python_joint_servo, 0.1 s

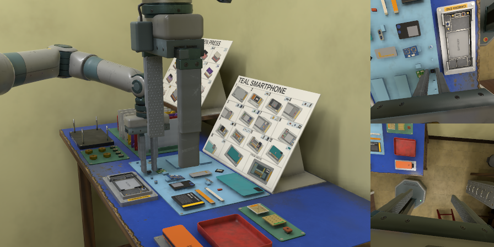R joints -11 123 35 127 -52 85 -131, 389 -349 1118, 0 0 -100, 0 -100 0, 128. L joints 91 58 -101 114 86 -81 -30, 537 328 825, 0 0 -100, -100 -7 0, 22. Torso joints 628. Base. Camera 219 -871 1285, 33 91 -25, 94 -35 -2
right.servo_j([-0.194, 2.154, 0.605, 2.216, -0.904, 1.489, -2.287])
right.gripper.move(0.128)
left.servo_j([1.584, 1.017, -1.754, 1.998, 1.503, -1.406, -0.516])
left.gripper.move(0.022)
torso.move(0.628)
base.move(0.000, 0.000, 0.000)

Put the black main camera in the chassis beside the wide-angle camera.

left.servo_j([1.582, 1.018, -1.755, 1.996, 1.503, -1.405, -0.518])
left.gripper.move(0.019)
